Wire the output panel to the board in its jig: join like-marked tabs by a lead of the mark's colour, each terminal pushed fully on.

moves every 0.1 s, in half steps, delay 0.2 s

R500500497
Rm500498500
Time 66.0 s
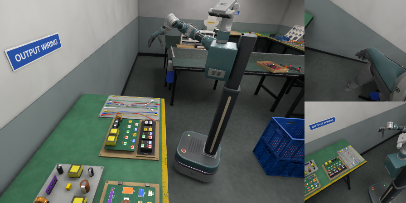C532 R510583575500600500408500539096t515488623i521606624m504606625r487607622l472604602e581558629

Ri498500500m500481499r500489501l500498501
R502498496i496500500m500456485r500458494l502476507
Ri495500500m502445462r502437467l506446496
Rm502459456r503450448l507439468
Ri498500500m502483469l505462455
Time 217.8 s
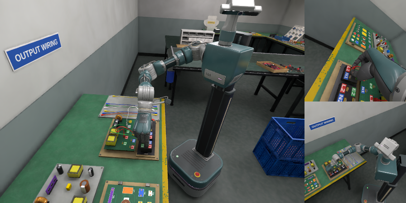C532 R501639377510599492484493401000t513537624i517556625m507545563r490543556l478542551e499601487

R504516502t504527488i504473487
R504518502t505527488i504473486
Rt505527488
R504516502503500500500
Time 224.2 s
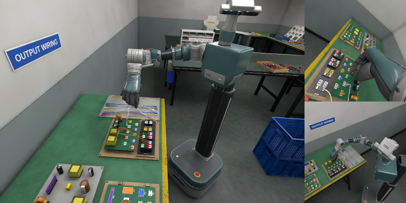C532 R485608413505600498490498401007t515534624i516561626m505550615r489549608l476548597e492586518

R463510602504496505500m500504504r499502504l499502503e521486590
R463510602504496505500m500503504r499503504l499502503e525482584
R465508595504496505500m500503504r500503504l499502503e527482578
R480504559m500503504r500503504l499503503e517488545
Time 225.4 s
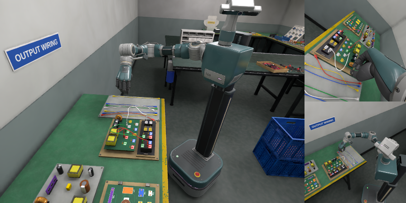C532 R472611440502600499494499400000t515536624i516557625m505542596r490538593l480539584e496584536

R508502403495506494500m500500498r500501496l500501497
R508504405494506492500r500500498l500500498
R510512409494508492500r500500499
R509526417494508495500m500500499
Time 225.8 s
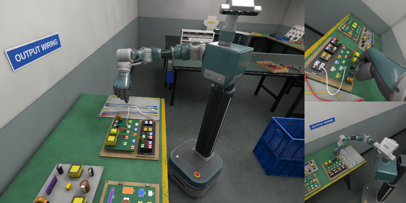C532 R473613419508600496489497401000t515535624i516558625m506543577r490540567l479539561e492587518

R506554449m500500499
R504580482
R503588500m500501499e511534507
R504580502e509528505
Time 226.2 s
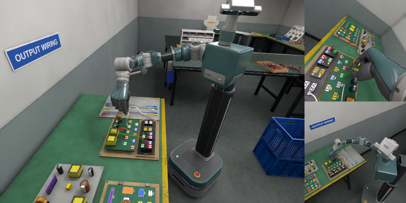C532 R475621404512599493485495401000t515535624i516558625m506543576r490540566l479539560e493593509

R503562500500500500500
R503546500
R503524500
hold
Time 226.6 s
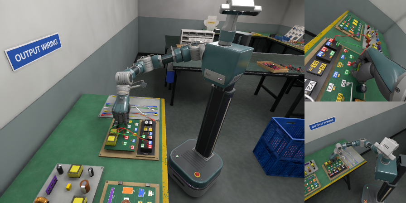C532 R474637404512599493485495401001t515535624i516558625m506544575r490540566l479539560e495598510

hold
hold
hold
R498504501
R496510501
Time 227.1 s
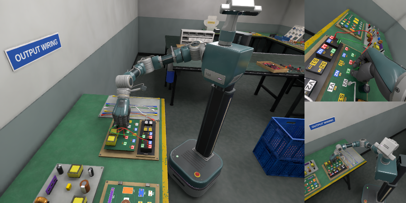C532 R474639405512599493485495401001t515535624i516558625m506544575r490540566l479539560e495598510

R493514501
R493514501
R496508501
hold
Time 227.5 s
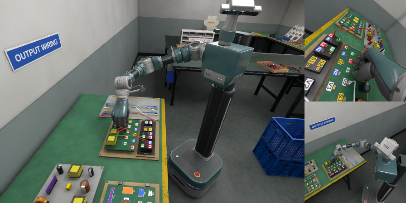C532 R472642405512599493485495401001t515535624i516558625m506544575r490540566l479539560e496599509

hold
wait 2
Rt500501500i500499500
R500500500t500505500i501496500
hold
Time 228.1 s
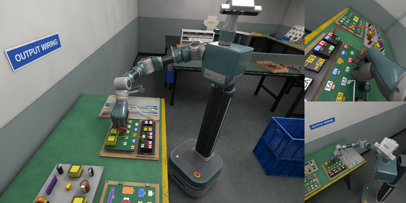C532 R472642405512599493485495401001t515535624i516558625m506544575r490540566l479539560e496600509

Rt500505500i500501500
Rt500503499i500496499m500500499
Rt501507497i501491497m500500498r500501498l500500498
R503502500t500507497m500500497r500500497l501500497
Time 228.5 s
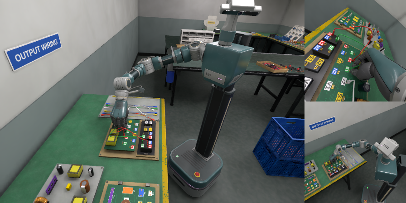C532 R472642405512599493485495401000t515539625i516557626m506544575r490540566l479539560e496600509

R503504500t501508497i502490497m500500497r500500497
R504508502t501509497i502490496m500500497r500500497l501500497
R504510502t501510497i502489496m500500497r500500497
R504514502m500500497r500500497l500500498
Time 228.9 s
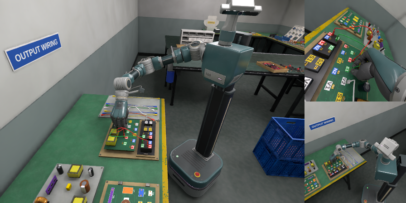C532 R472643405512599493485494401000t515539624i517555625m506544571r490540563l479539557e496600509

R503518500m500500497r500500497l500500498
R504522502
R504526502t501509497i501491497m500500497r500501497l501501498
Rt500507498i500493498m500500497r500501499l500501499
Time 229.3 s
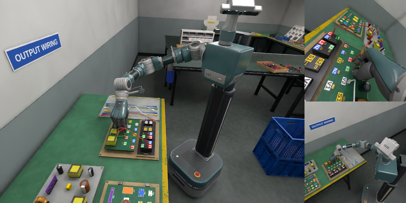C532 R472643405511599492485494401000t515539624i517555625m506544567r490540559l479539554e496600509

hold
Rm500500501r499502500l500501500
hold
R502522503i501493498r500501501l500500501
R503510500t500504499i500496499m500500502r500500502
R503498500t500499500i500501500m500499505r500499505l501499504
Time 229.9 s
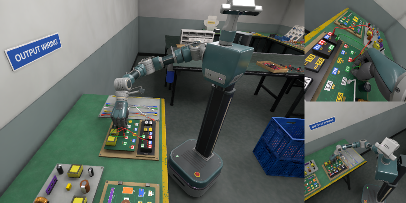C532 R472643405511599492485493401000t515539624i516555625m506544566r490542558l479541553e496600509

R503496500t500495500i500505500m500501504r500500504l500499504
Rt500495500i499506500m500501504r500501503l500499502
Ri499506500m500500502r500500502l500500502
R504498502i500502500m500500502
